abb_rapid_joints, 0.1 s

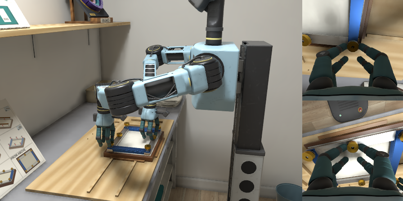R joints 88 19 -110 119 -102 72 -156, 309 -9 888, 0 0 -100, 21 98 0, 23, tips 19 -19 131, 19 20 132, -19 19 131, -19 -19 131. L joints 77 34 -93 95 -102 81 158, 470 111 893, 0 0 -100, -9 100 0, 23, tips 19 20 131, 19 -20 131, -19 -19 131, -19 19 131. Torso joints 735. Base. Camera 56 1143 1403, 20 -94 -29, -98 -21 0
T_ROB_R: MoveAbsJ [88.3,18.9,-110.2,118.5,-101.7,72.3,-156.0], vmax, fine, tool0;
T_ROB_R: g_MoveTo 22.6;
T_ROB_R: Set_thumb [18.9,-18.9,131.5];
T_ROB_R: Set_index [18.6,19.9,131.6];
T_ROB_R: Set_middle [-18.6,19.0,130.8];
T_ROB_R: Set_ring [-18.6,-18.5,131.1];
T_ROB_L: MoveAbsJ [77.2,33.5,-92.9,95.4,-101.7,81.3,158.2], vmax, fine, tool0;
T_ROB_L: g_MoveTo 23.2;
T_ROB_L: Set_thumb [18.7,19.9,131.5];
T_ROB_L: Set_index [18.6,-19.5,131.3];
T_ROB_L: Set_middle [-18.6,-18.8,131.1];
T_ROB_L: Set_ring [-18.6,19.2,130.9];
Set_torso [734.7];
Set_base [0.0,0.0,0.0];

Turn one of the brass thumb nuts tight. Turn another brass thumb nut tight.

T_ROB_R: MoveAbsJ [87.9,19.6,-110.0,119.5,-102.9,72.9,-146.8], vmax, fine, tool0;
T_ROB_R: g_MoveTo 5.6;
T_ROB_R: Set_thumb [18.9,-9.9,127.9];
T_ROB_R: Set_index [18.6,5.5,126.1];
T_ROB_R: Set_middle [-18.6,6.0,126.3];
T_ROB_R: Set_ring [-18.6,-5.0,126.1];
T_ROB_L: MoveAbsJ [77.5,33.0,-93.3,95.3,-101.4,81.1,150.2], vmax, fine, tool0;
T_ROB_L: g_MoveTo 6.4;
T_ROB_L: Set_thumb [18.7,11.0,127.4];
T_ROB_L: Set_index [18.6,-6.5,125.7];
T_ROB_L: Set_middle [-18.6,-6.4,125.6];
T_ROB_L: Set_ring [-18.6,7.3,125.9];
Set_base [0.0,-0.1,0.0];
